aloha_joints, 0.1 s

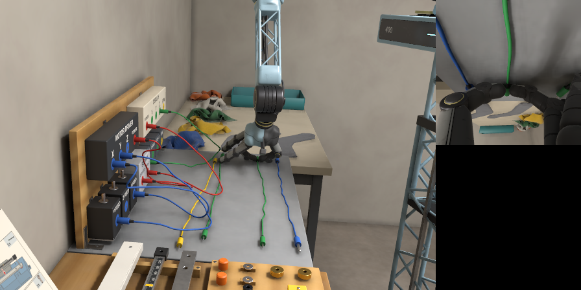R joints 46 79 23 117 59 -56 -83, 464 -295 12, -6 -48 -88, 97 -23 6, 5, tips 0 -17 158, 30 123 159, 0 12 160, -30 115 165. Torso joints 839. Base. Camera 880 1143 529, -18 -94 -30, -98 18 4
[0.801, 1.379, 0.407, 2.036, 1.024, -0.972, -1.444, 0.03, 0.000, -0.017, 0.158, 0.030, 0.123, 0.159, 0.000, 0.012, 0.160, -0.030, 0.115, 0.165, 0.839, 0.000, 0.000, 0.000]

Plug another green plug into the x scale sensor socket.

[0.785, 1.340, 0.411, 2.055, 1.088, -0.966, -1.491, 0.00, 0.000, -0.008, 0.153, 0.030, 0.118, 0.162, 0.000, -0.002, 0.152, -0.030, 0.113, 0.166, 0.839, 0.000, 0.000, 0.000]
